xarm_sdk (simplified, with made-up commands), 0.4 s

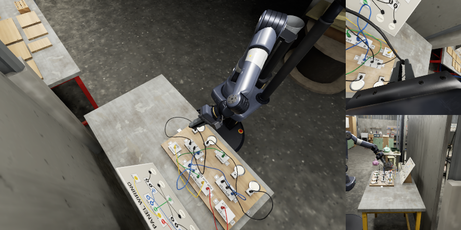R 532 102 281, 58 -35 -74, 47 -59 65, 10. Base. Camera 841 326 1008, -32 -39 -87, -80 60 3
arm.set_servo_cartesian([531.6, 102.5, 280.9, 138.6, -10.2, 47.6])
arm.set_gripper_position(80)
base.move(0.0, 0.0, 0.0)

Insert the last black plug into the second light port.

arm.set_servo_cartesian([491.8, 216.7, 260.2, 149.7, -26.0, 34.0])
arm.set_gripper_position(0)
base.move(0.0, -0.2, 0.0)
